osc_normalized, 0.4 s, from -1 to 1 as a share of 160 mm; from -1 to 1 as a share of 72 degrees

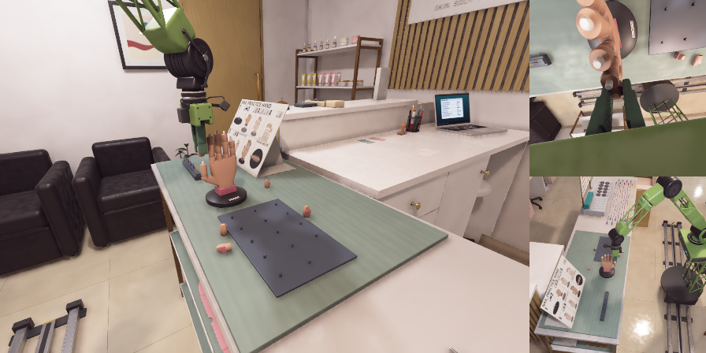R 826 269 174, 0 0 -100, -10 -99 0, 17. Base. Camera 525 -340 362, 61 70 -37, 74 -67 -3

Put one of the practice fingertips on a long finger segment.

[0.001, 0.000, -0.057, 0.000, 0.000, 0.000, 1.00, 0.000, 0.000, 0.000]
